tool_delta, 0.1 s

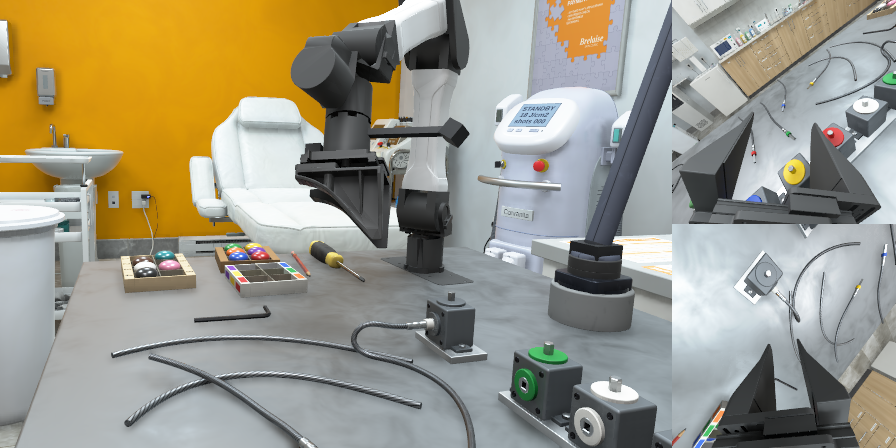R 53 113 639, -3 90 -44, -25 -43 -87, 33. L 228 119 270, -98 19 10, 20 62 76, 75. Camera 230, 1 16 99, 100 -3 0

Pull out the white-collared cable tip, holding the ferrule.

R518514516507498476500
